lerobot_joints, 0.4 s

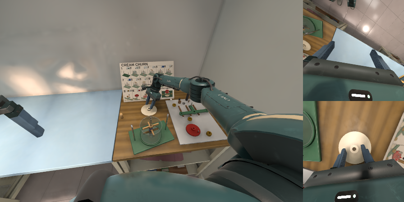R joints 75 27 -92 38 -69 75 -95, 600 -242 903, -6 37 -93, 98 18 1, 45. L joints 113 57 -83 122 -65 105 -110, 338 214 1201, 0 0 -100, 0 100 0, 110. Torso joints 474. Base. Camera 106 -35 1410, 69 -31 -66, -42 -91 0
{"right_j1.pos": 75.5, "right_j2.pos": 27.4, "right_j3.pos": -92.1, "right_j4.pos": 38.1, "right_j5.pos": -68.5, "right_j6.pos": 75.0, "right_j7.pos": -95.4, "right_grip.pos": 41, "left_j1.pos": 113.2, "left_j2.pos": 56.8, "left_j3.pos": -83.3, "left_j4.pos": 122.3, "left_j5.pos": -64.6, "left_j6.pos": 104.6, "left_j7.pos": -110.4, "left_grip.pos": 100, "t1.pos": 474.2, "forward.pos": 0.0, "left.pos": 0.0, "turn_left.pos": 0.0}

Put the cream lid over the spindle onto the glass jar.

{"right_j1.pos": 72.9, "right_j2.pos": 23.7, "right_j3.pos": -91.5, "right_j4.pos": 30.7, "right_j5.pos": -68.0, "right_j6.pos": 74.7, "right_j7.pos": -99.6, "right_grip.pos": 41, "left_j1.pos": 113.2, "left_j2.pos": 56.8, "left_j3.pos": -83.3, "left_j4.pos": 122.3, "left_j5.pos": -64.6, "left_j6.pos": 104.6, "left_j7.pos": -110.4, "left_grip.pos": 100, "t1.pos": 474.3, "forward.pos": -0.1, "left.pos": -0.1, "turn_left.pos": 0.0}
